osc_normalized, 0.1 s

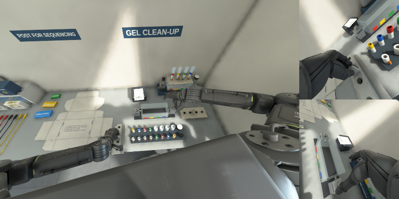R 422 -231 981, 0 0 -100, 89 46 0, 81, tips 13 -11 103, 20 89 104, 5 90 105, -9 33 56, -18 33 50. L 323 144 881, 0 0 -100, -99 16 0, 1, tips 13 -34 104, 20 -48 105, 5 -48 105, -8 -34 52, -18 -34 47. Base. Head -14 56. Camera 122 -17 1530, 54 -13 -83, -24 -97 0

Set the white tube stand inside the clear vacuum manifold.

[0.000, 0.000, 0.000, 0.000, 0.000, 0.000, -1.00, 0.000, 0.000, 0.000, 0.000, 0.000, 0.000, 0.000, 0.000, 0.000, 0.000, 0.000, 0.000, 0.000, 0.000, 0.000, 0.006, -0.013, 0.121, 0.003, 0.013, -0.041, 1.00, 0.000, 0.000, 0.000, 0.000, 0.000, 0.000, 0.000, 0.000, 0.000, 0.000, 0.000, 0.000, 0.000, 0.000, 0.000, 0.000, 0.000, 0.000, 0.000, 0.000]
